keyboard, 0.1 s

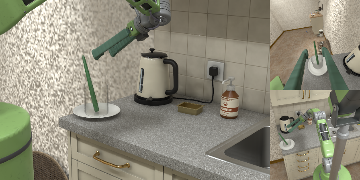R -115 321 1664, -63 55 55, 66 1 75, 70. Camera 593, 0 27 96, 100 -1 0

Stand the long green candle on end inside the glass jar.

esc
